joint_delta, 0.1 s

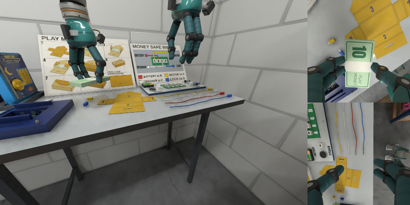R joints 118 80 -80 115 -78 86 61, 474 -225 173, 10 0 -100, -100 0 -10, 60, tips 0 -39 145, 12 38 146, -12 38 146. L joints 111 37 -71 73 -89 93 -75, 573 33 109, 0 -1 -100, -70 -71 0, 49, tips 0 33 145, 12 -33 146, -12 -33 147. Torso joints 408. Base. Camera 185 -33 171, 85 -33 -41, -36 -93 0

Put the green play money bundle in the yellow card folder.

R494494497498488493503483t500512500i500488500m500488500 L503480497479497497603485t500488497i500510499m500511498 B500500500
